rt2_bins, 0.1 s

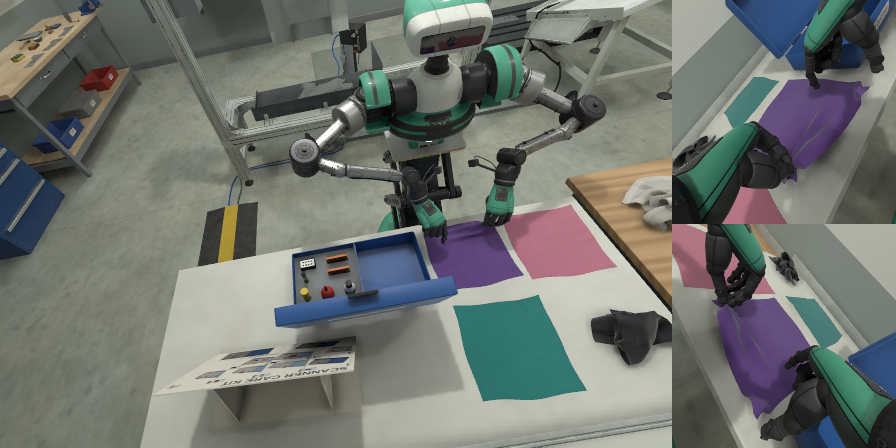R 385 -88 901, 1 -1 -100, 89 46 0, 60, tips 15 -5 124, 16 96 125, 6 44 74, -10 40 66, -21 39 60. L 385 99 902, 1 -1 -100, -89 46 -1, 0, tips 17 -43 124, 20 -56 125, 7 -48 126, -12 -47 122, -28 -49 109. Base. Camera 974 -364 1781, -62 -4 -78, 12 98 -14

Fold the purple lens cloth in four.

0 127 129 128 128 128 128 142 128 129 128 128 126 128 128 128 128 128 128 128 128 128 128 128 128 128 128 128 128 255 128 128 128 128 128 128 128 128 128 128 128 128 128 128 128 128 128 128
